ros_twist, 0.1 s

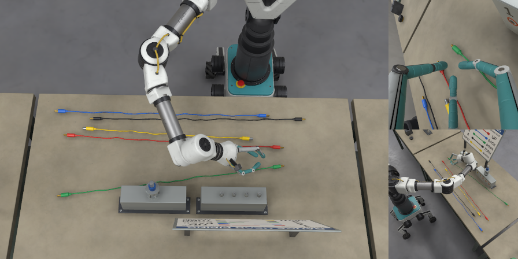R 670 -49 61, -16 76 -63, 13 -62 -77, 24, tips 0 -19 199, 16 9 199, -16 9 199. Base. Camera 1345 -297 1703, -43 1 -90, -2 100 2

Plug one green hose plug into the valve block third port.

twist: {linear: {x: 0.017, y: 0.095, z: -0.070}, angular: {x: 0.00, y: 0.01, z: -0.08}}
gripper: {position: 0.024}
thumb: {thumb_x: 0.000, thumb_y: 0.000, thumb_z: 0.000}
index: {index_x: 0.000, index_y: 0.000, index_z: 0.000}
middle: {middle_x: 0.000, middle_y: 0.000, middle_z: 0.000}
cmd_vel: {linear: {x: 0.000, y: 0.000}, angular: {z: 0.00}}
